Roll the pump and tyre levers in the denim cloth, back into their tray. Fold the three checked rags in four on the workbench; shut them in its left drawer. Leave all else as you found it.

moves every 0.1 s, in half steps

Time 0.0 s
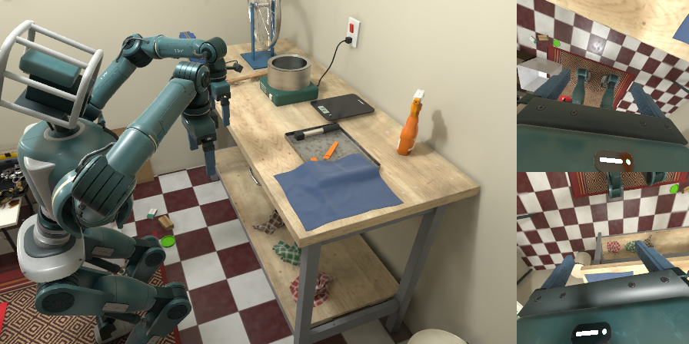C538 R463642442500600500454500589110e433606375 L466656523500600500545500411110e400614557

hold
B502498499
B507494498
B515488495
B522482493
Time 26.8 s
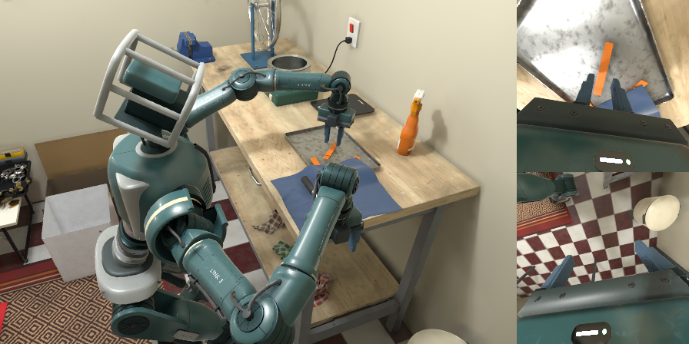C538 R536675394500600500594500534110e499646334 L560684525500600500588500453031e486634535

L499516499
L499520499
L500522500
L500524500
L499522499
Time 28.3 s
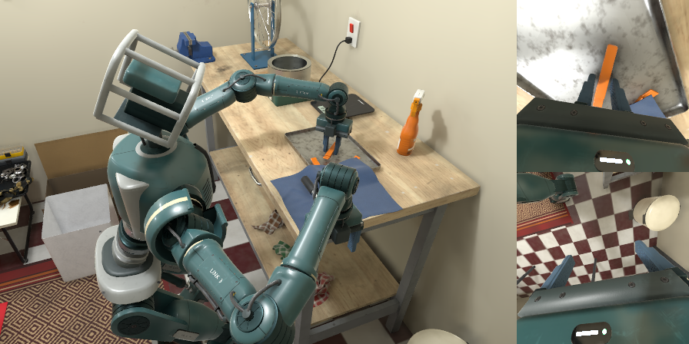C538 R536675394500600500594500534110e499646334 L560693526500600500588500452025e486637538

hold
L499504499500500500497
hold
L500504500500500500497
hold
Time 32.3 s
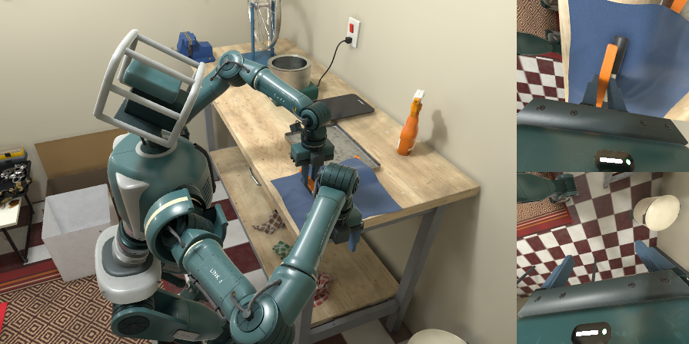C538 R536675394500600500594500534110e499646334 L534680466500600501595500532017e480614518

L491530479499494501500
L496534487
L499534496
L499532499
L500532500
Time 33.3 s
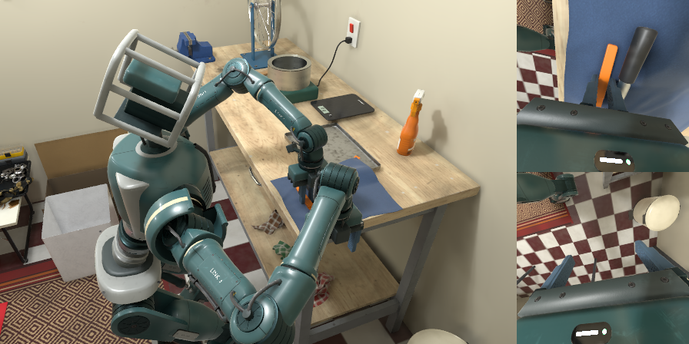C538 R536675394500600500594500534110e499646334 L533694463499600500594500534017e484619516

hold
L500500500
L500500500500500500510
L500500500500500500507
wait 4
L500494500
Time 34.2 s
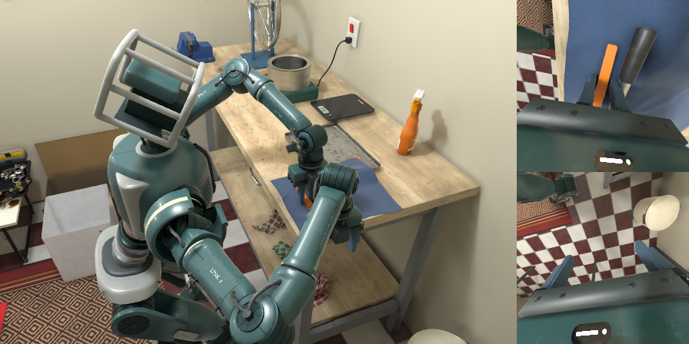C538 R536675394500600500594500534110e499646334 L533694463499600500594500534024e484619516

L500486500e493488496
L500474500
L500464500
L501458507
L504460518
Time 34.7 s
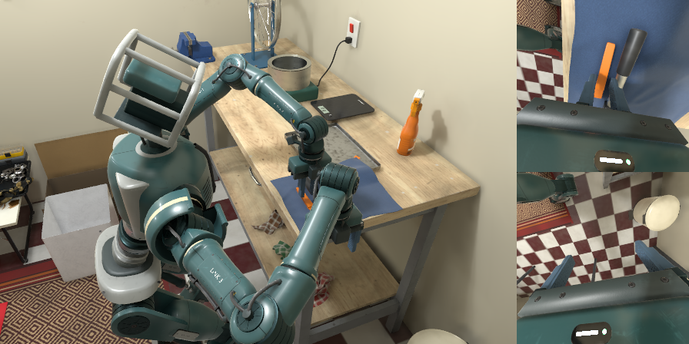C538 R536675394500600500594500534110e499645334 L533686463499600500594500534024e482615516

L510468543
L518478565500502500500
L522490578500504500500
L521500580500504500500
L521502580500504500500
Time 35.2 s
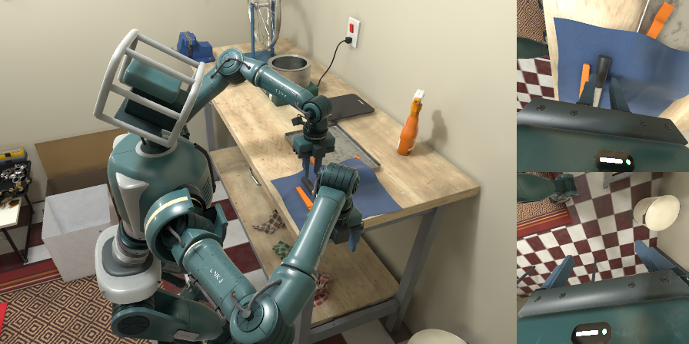C538 R536675394500600500594500534110e499646334 L537681480500600500595500532024e479616527

L522500581501504499500e489508538
L522500581501504499500e489508535
L520502578500504500500e494512534
L518510571e497514528
L514518555500502500500
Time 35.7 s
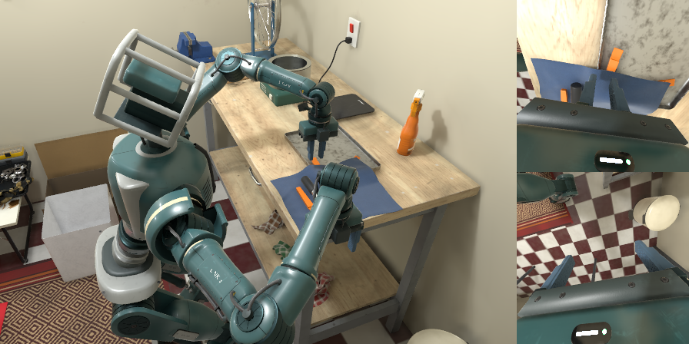C538 R536675394500600500594500534110e499646334 L543681500500600500596500529024e477619537

L509524533
L505528514
L503524503
L501514501
L500506500
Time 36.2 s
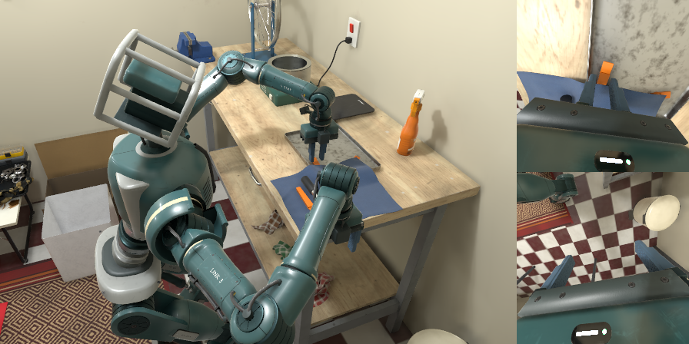C538 R536675394500600500594500534110e499646334 L545688507500600500596500528024e478622539

hold
hold
hold
L500502500
L500506500
L500510500
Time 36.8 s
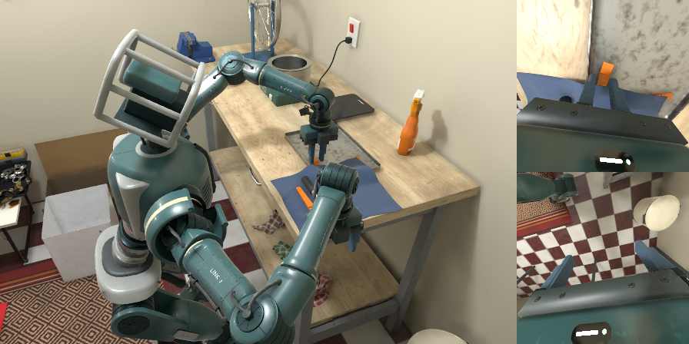C538 R536675394500600500594500534110e499646334 L545689507500600500596500528024e478622539

L501514501
L501518501501502501500
L500518500
L500512500
L500506500
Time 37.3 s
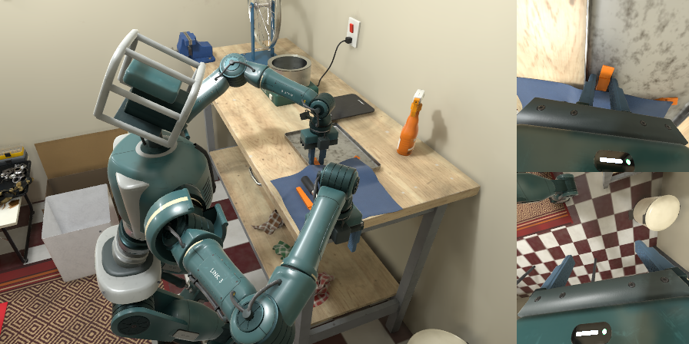C538 R536675394500600500594500534110e499646334 L545693507499600500596500527024e479624540

L500504500
L500502500
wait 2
L500500500500500500497
hold
L500500500500500500497
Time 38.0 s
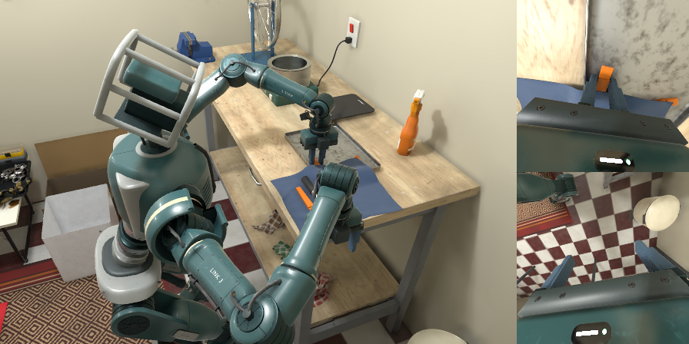C538 R536675394500600500594500534110e499646334 L545693507500600500596500527021e479624540

L500500500500500500497
hold
L500500500500500500497
L500500500500500500497
hold
L500500500500500500497
L500500500500500500497
L500500500500500500497
L500500500500500500497
L500500500500500500497
L499500501500500500497
L498498504500500500497
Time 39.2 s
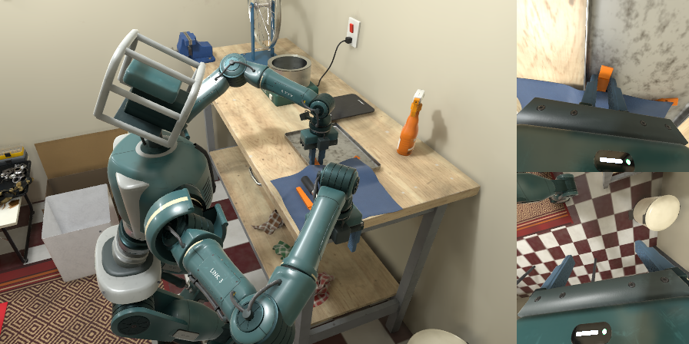C538 R536675394500600500594500534110e499646334 L545693507500600500596500527019e479624540

L498496507
L497494511500500500497
L494494520500500500497
L492494527500500500497
L491496531
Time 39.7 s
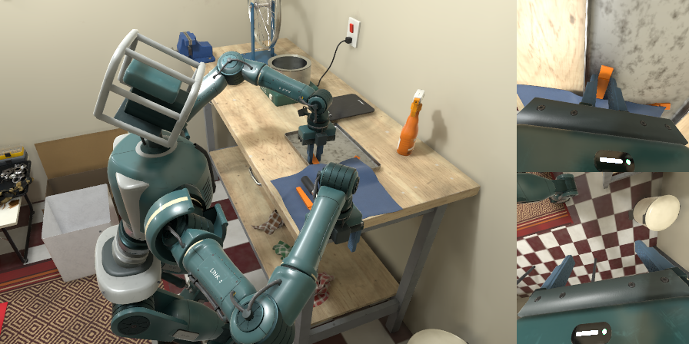C538 R536675394500600500594500534110e499646334 L544692511500600500596500527019e477624543

L489496538500500500497
L488498542500500500497
L488498542
L489496541500500500497e480494519
L488492539500500500497
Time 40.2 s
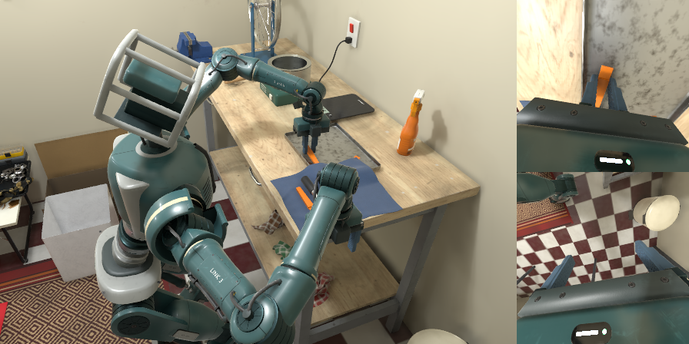C538 R536675394500600500594500534110e499646334 L540691523500600500596500527019e472623549

L484476532500498500497
L480454522500496500497
L479444495500494500497
L481452460501494501497
L484470432501496501497
